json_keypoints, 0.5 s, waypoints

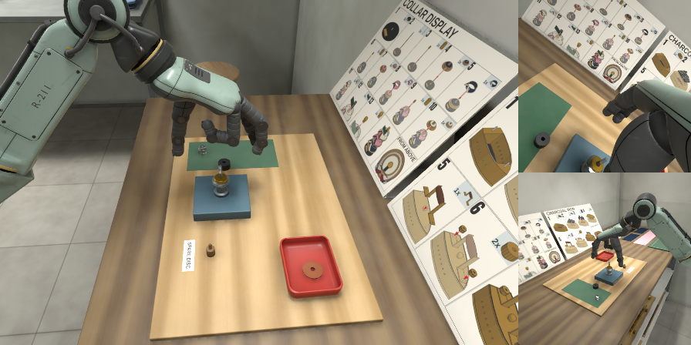R 772 148 120, 5 -1 -100, 98 -20 5, 115, tips 19 -11 148, 31 124 150, 8 124 150, -14 48 80. Camera 685 -341 480, 24 72 -65, 96 -30 3
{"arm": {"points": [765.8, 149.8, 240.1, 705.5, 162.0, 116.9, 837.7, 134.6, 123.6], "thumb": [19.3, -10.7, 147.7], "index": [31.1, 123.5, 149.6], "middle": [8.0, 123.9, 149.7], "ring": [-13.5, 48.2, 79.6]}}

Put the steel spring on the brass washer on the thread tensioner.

{"arm": {"points": [762.5, 205.2, 238.5, 721.5, 211.9, 116.6, 813.1, 193.0, 120.7], "thumb": [19.5, 11.5, 149.0], "index": [31.0, 102.6, 150.0], "middle": [8.0, 101.9, 150.0], "ring": [-13.5, 48.2, 79.7]}}
